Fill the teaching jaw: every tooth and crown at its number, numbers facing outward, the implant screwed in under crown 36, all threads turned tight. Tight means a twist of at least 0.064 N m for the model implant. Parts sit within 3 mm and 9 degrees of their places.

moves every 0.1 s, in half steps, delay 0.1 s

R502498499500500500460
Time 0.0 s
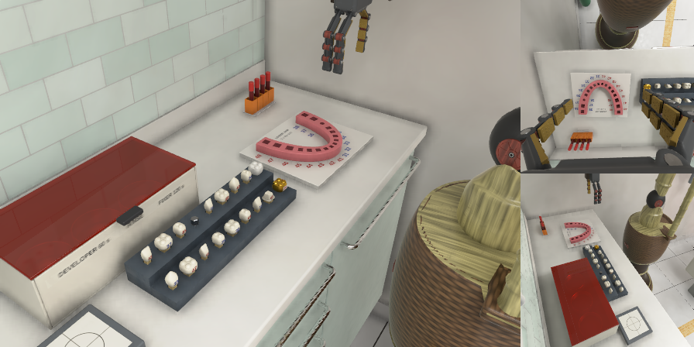C536 R553607508501600500444500417132e611498430

R492502491500496500460
R478510478500488500460
R459520462500478500500
R442528446500466500460
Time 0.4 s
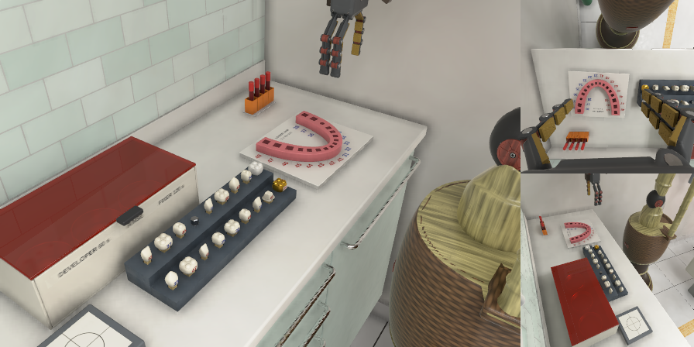C536 R550609505501600500449500414128e610498430

R428534433501454502460
R416540424499442503460
R410544418498434501460
R408546419498428501460
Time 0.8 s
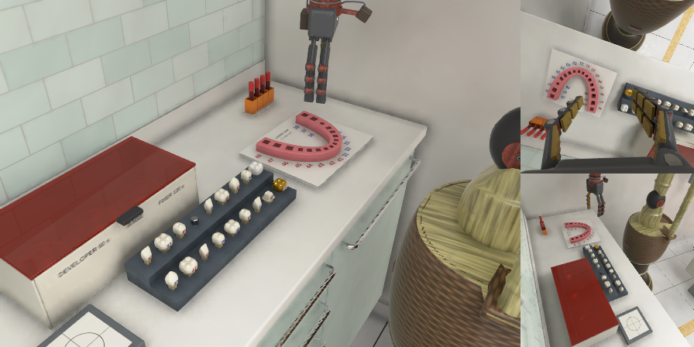C536 R534617492501600500481501402094e606499431

R408544419499424503460
R410544418498420504460
R410544418498420504460
R408544419498418504465
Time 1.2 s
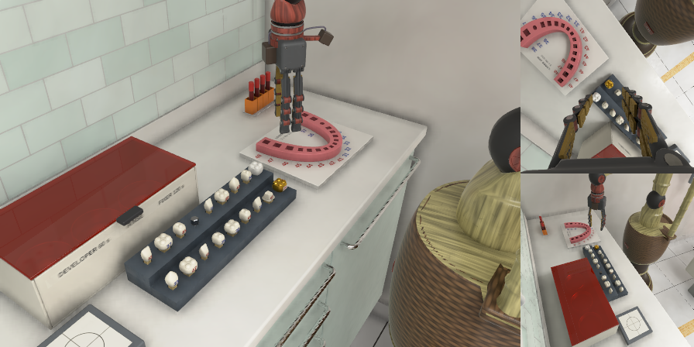C536 R515627475502600501534500406057e595502433

R408544419499420503500
R408544419499420503500
R409544421497424502500
R411544420497428502500
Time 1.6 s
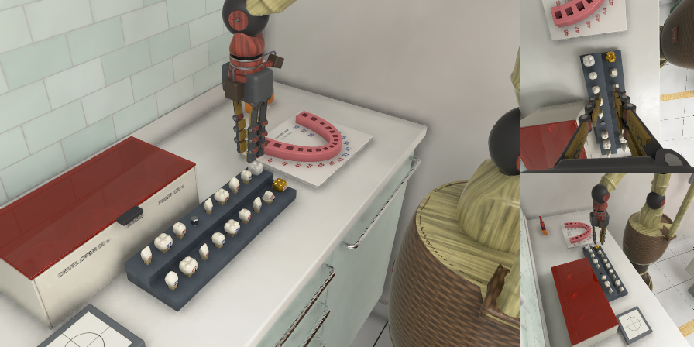C536 R495636459501600501579500439027e580507433

R413542424498434504500
R417540426499442503500
R427536436499454503500
R441532447498466504500
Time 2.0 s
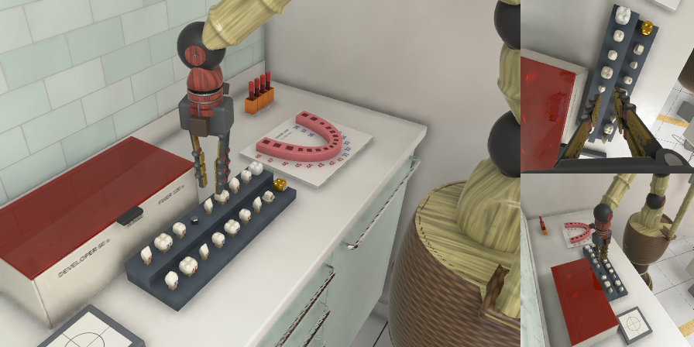C536 R477645443502600501598499479027e564514430

R462530467498480504500
R485528486
R499520498
hold
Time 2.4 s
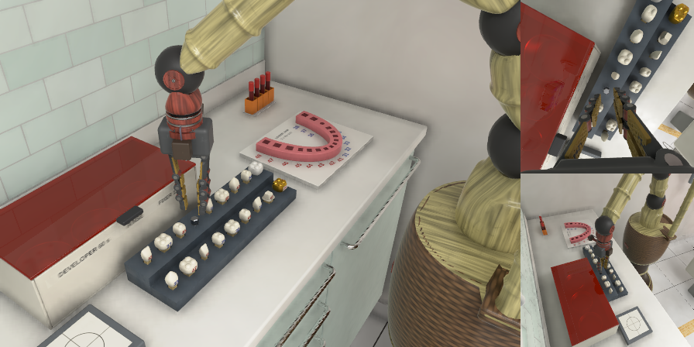C536 R470653437501600500600499491027e554520428

R501498502
hold
hold
hold
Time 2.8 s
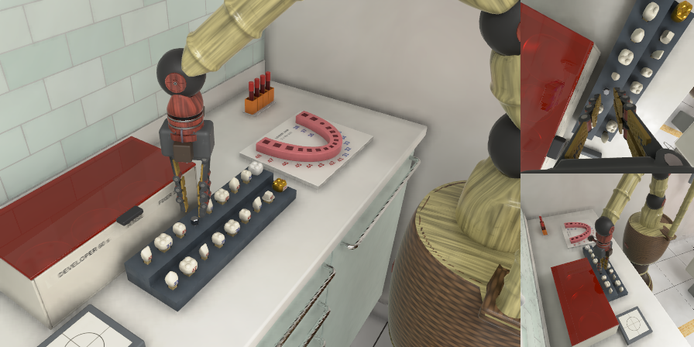C536 R470653437500600500600500491027e554520428

R503494501
R505492501
R505492501
hold
hold
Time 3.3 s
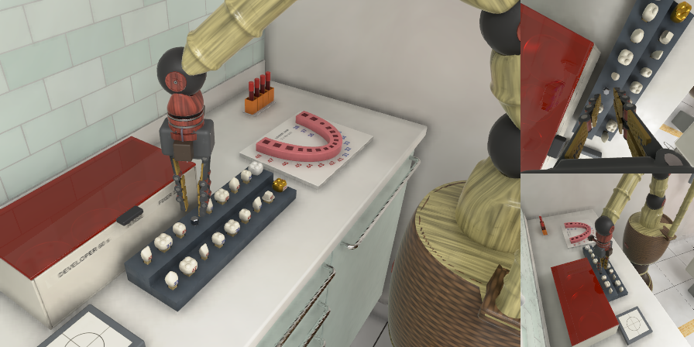C536 R470653438500600500600500491027e555520428

hold
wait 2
R502508503
R501520506
R501532506
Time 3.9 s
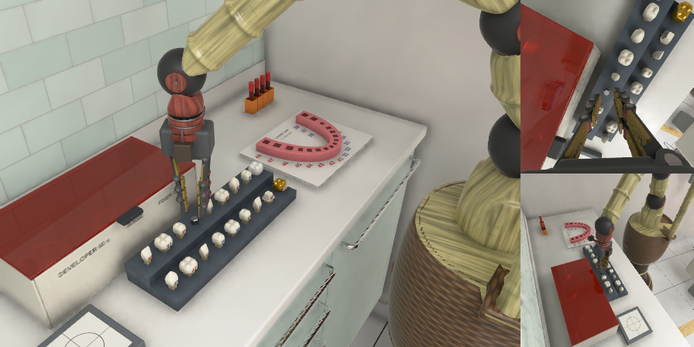C536 R470654438500600500600500490027e554520428

R502532503
R503528501
R504520500
R503508501
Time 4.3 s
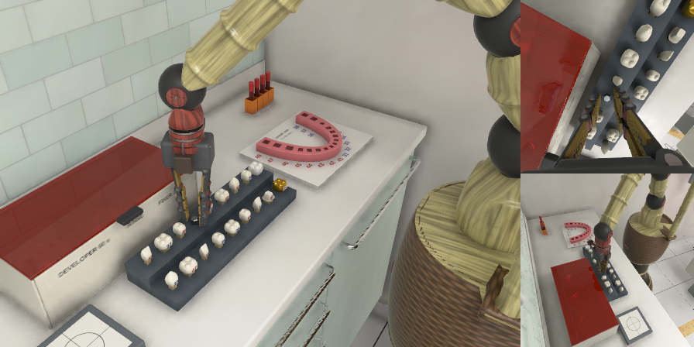C536 R470661438500600500600500490027e551523429

R503500501
hold
R503496501500500500473
hold
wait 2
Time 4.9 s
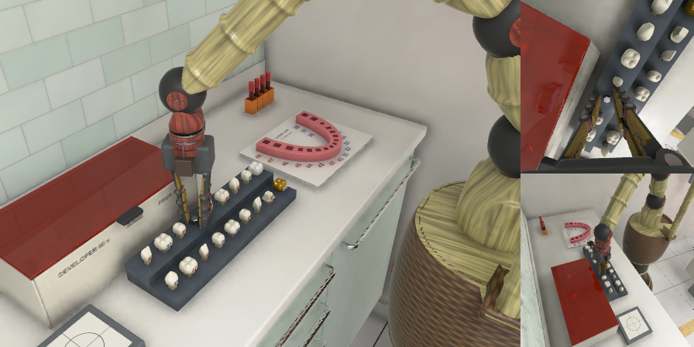C536 R470662439500600500600500491027e550524429

hold
hold
hold
hold
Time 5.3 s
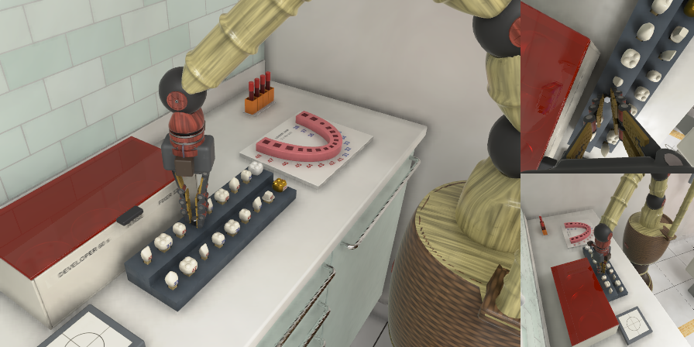C536 R470662439500600500600500491014e550524429

hold
hold
hold
hold
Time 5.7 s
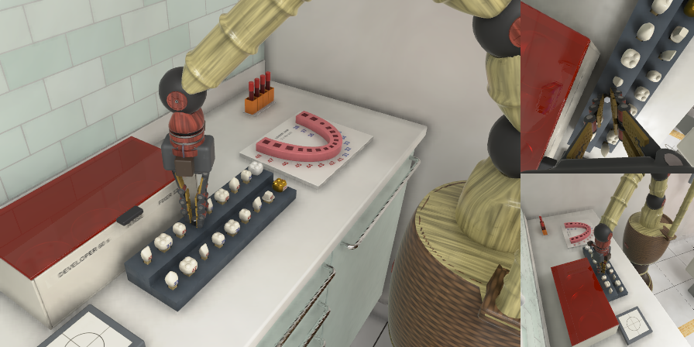C536 R470662439500600500600500491013e550524429

R504474500
R505448501
R513422513500498500500
R527418533500496500500
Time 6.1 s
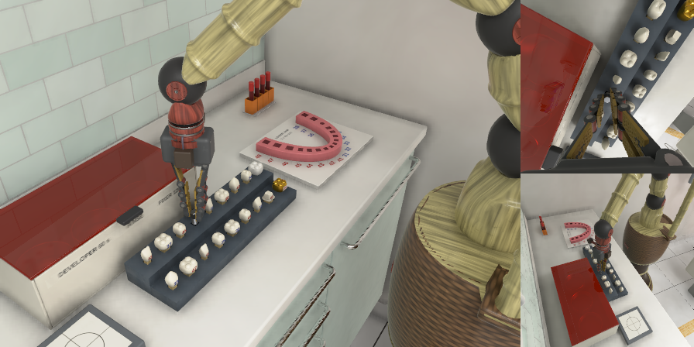C536 R470655439500600500600500491013e553522428

R549434567500494500500
R569462597500492500500
R581484613499490498500
R582494614501488497500
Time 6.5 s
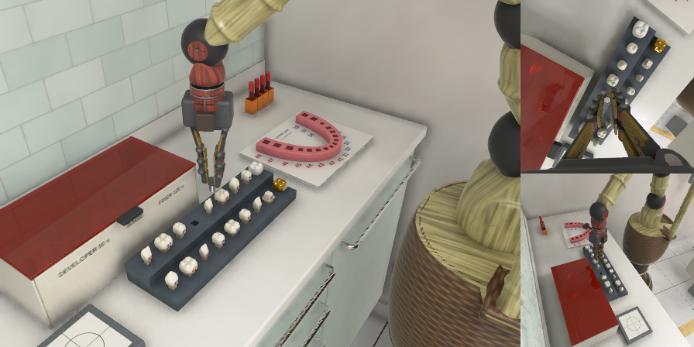C536 R483644456499600499600501496013e566513435

R581498613502488499500
R582498612503488498500
R583496613503486498500
R584498615502486499500
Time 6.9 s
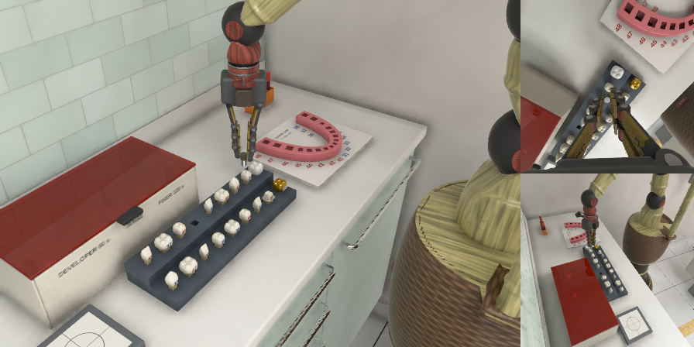C536 R497644476500600499600500504013e573511440

R583498616502486499500
R583498616502486499500
R582498614503486498500
R583498613503486498500
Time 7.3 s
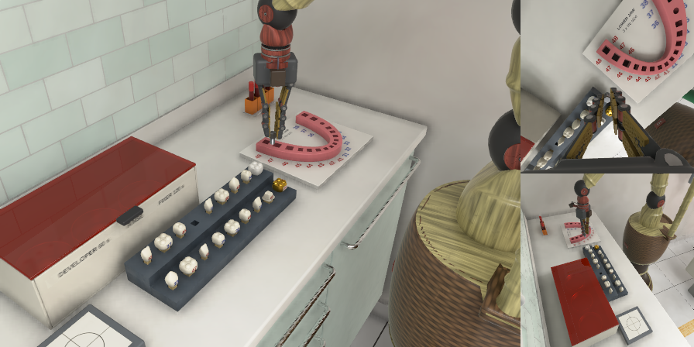C536 R514644499499600499599501514013e580511448

R583498613503486498500
R582498614502488499500
R582498614502488499500
R582500614502488499500
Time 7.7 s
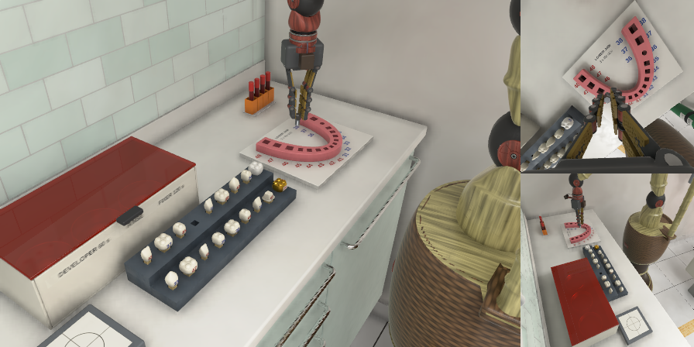C536 R530644522499600499597501523013e585512457

R579508609503490498500
R571518600503492498500
R554534575503492498500
R537548550
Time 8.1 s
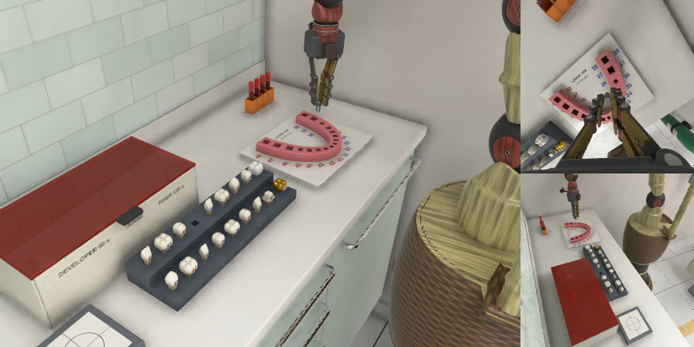C536 R545647544499600499596501530013e589515469

R518550522
R506538506
R500518496
R500504496
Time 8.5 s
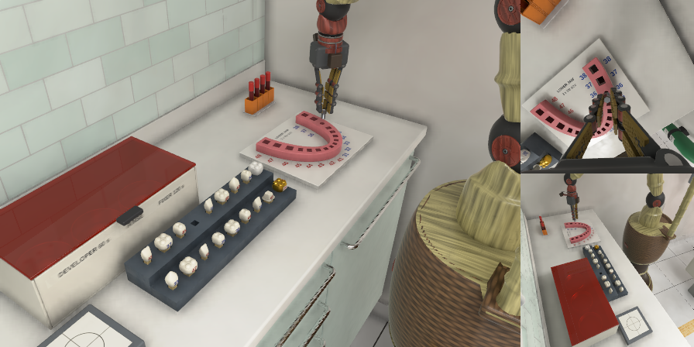C536 R549656548500600500595500531013e588520476

hold
hold
hold
hold
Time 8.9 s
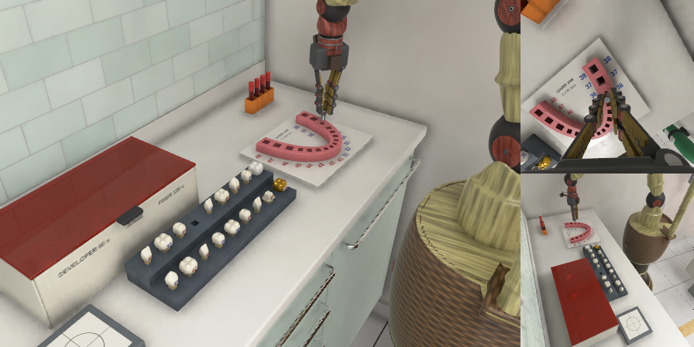C536 R549657548500600500595500531013e588521476

R500496496
R499498494
R499498494
hold
hold
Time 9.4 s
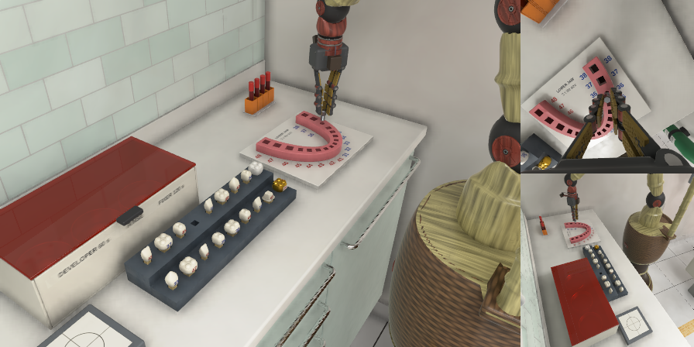C536 R548657548500600500595500531013e588521476

hold
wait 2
R501502495
R501508495
R501514495
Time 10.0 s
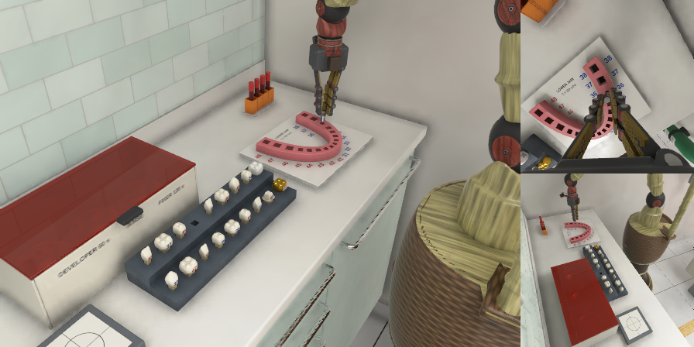C536 R548658547500600500595500531013e587521476

R501514497
R501516497
R501514497
R501510497
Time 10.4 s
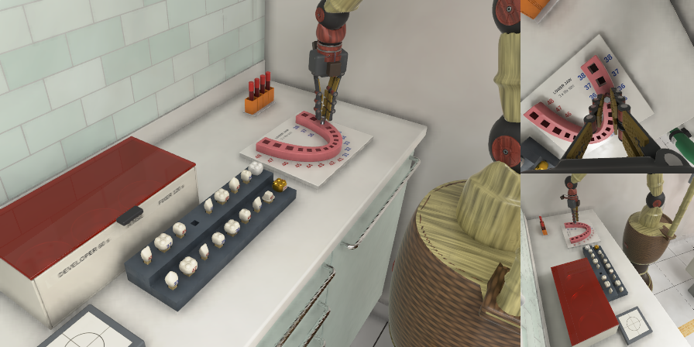C536 R548661547500600500595500531013e587522478

hold
hold
R502500496500528500500
R502498496500560500500
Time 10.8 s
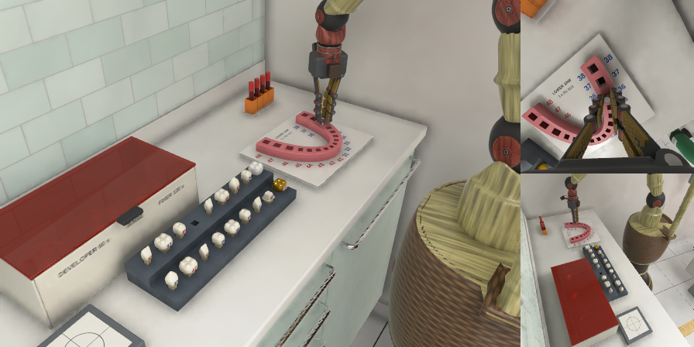C536 R548662548500600500595500530013e586523478

R502498496500592500500
R501498497500612500500
R501498497499622503500
R501498497499624503500
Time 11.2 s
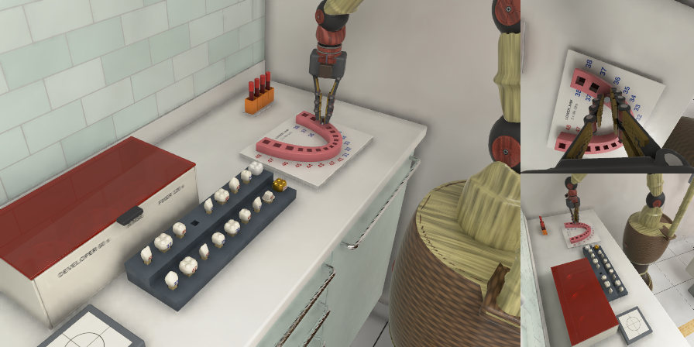C536 R548662548500600500593500464013e587523478

R501498497500624500500
R501498497500622500500
R501498497500622500500
R499498498499624503500
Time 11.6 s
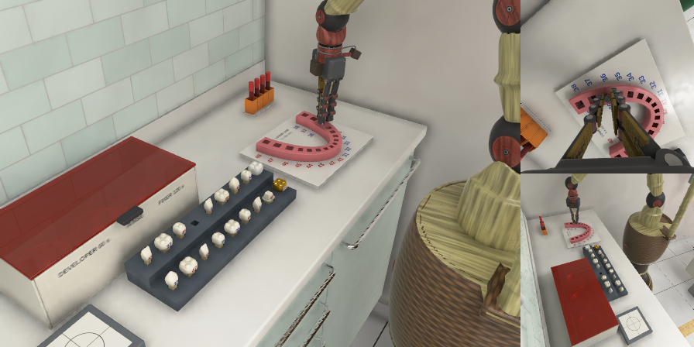C536 R549662547500600500533500405013e587523478

R499498498499624503500
R499498498501624502500
R499498498500624500500
R500498500498624501500
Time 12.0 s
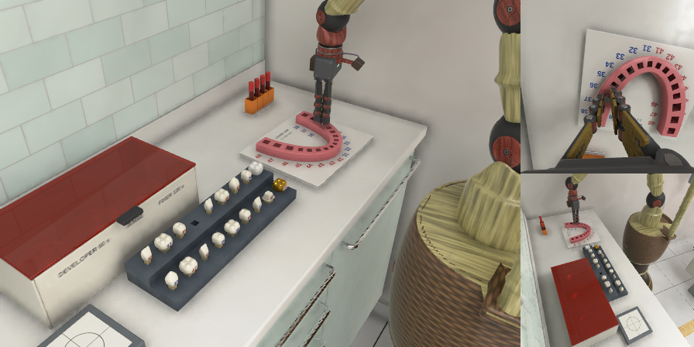C536 R549662547500600500448500414013e587523478

R500498500498624501500
R500498500501622502500
R500498500501622502500
R500498500501624502500
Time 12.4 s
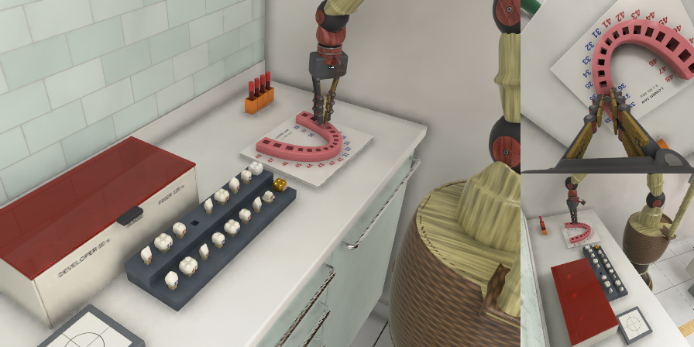C536 R548662547500600500401500484013e587523478

R500498500500624500500
R502498499500624500500
R502498499501624502500
R502498499501624502500
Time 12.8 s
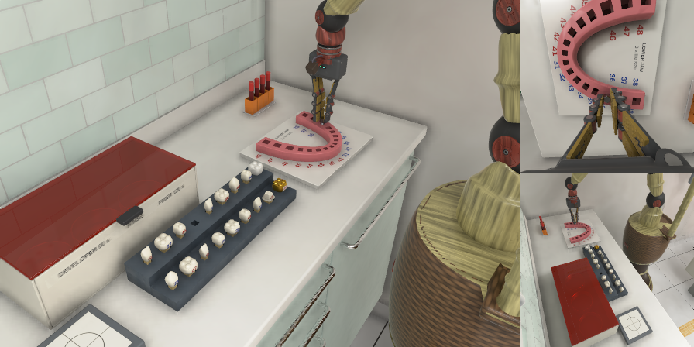C536 R548662547500600500425500566013e586523478

R502498499500622500500
R502498499500622500500
R503498498500624500500
R503498498500622500500
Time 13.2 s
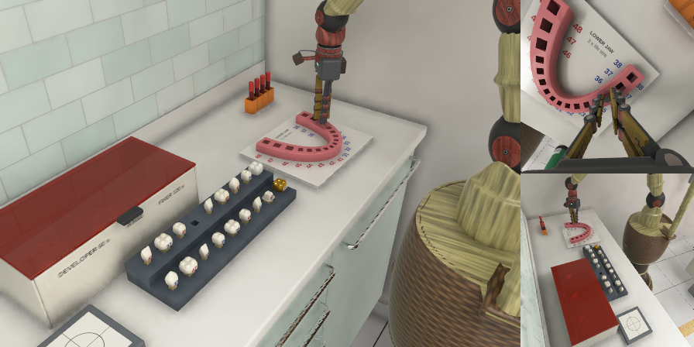C536 R548662547500600500502500600013e587523478

R503498498500604500500
R503498498500580500512
R503498498500546500500
R502498496500518500500
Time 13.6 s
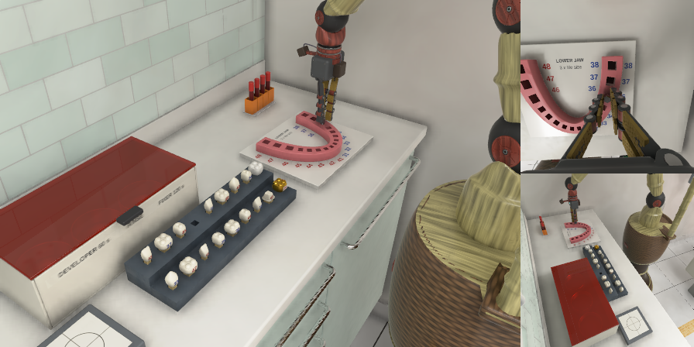C536 R548662547500600500564500577013e587523478

hold
hold
hold
hold
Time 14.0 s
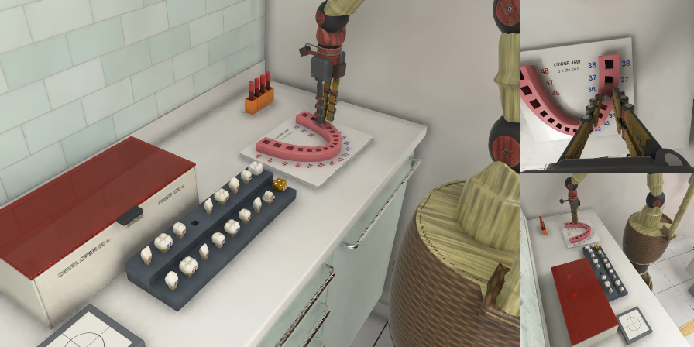C536 R549663547500600500566500575026e587523478

hold
R501496497500496500500
R501496497500472500500
R501496497500442500500
R501496497500412500500
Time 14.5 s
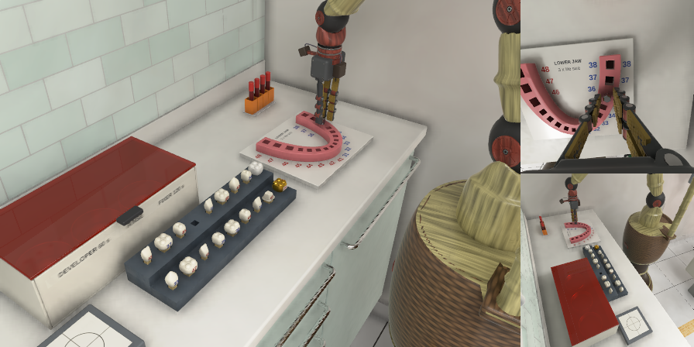C536 R548663547500600500561500579025e587523478

R501496497500392500500
R501496497500380500500
R501496497500378500500
R501496497501378502500
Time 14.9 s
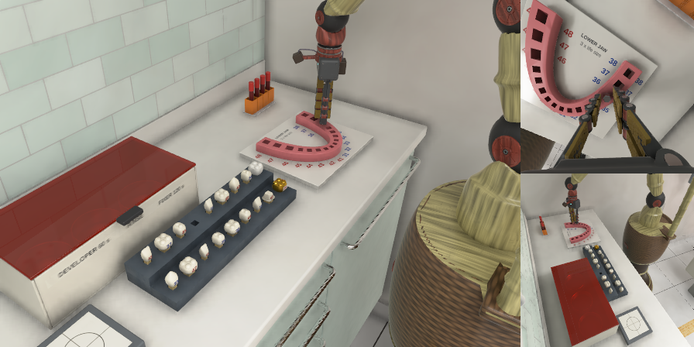C536 R548663547500600500494500600025e587523478

R501496497501380502500
R502496496502380499500
R501496497502378499500
R501496497502378499500
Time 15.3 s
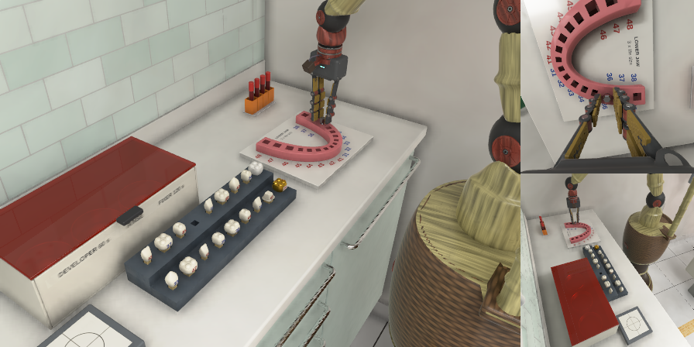C536 R549662547500600500421500561025e587523478

R502496499500378500500
R501496497500378500500
R501496497500380500500
R501496497502380499500
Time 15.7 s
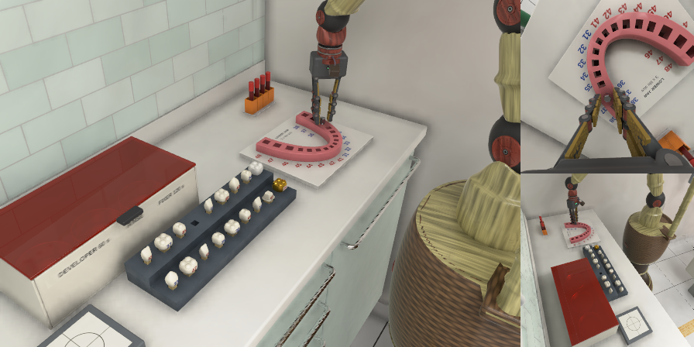C536 R549662547500600500402500479025e587523478

R501496497502378499500
R501496497502378499500
R501496497500378500500
R501496497500380500500
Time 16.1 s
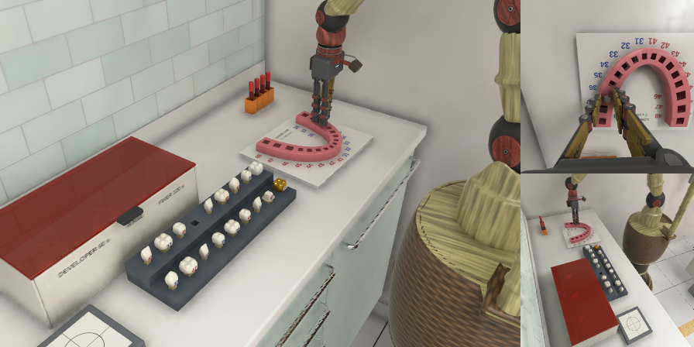C536 R549662547500600500461500408025e587523478

R501498497500380500500
R501498497502378499500
R501496497503378501500
R501496497501378502500
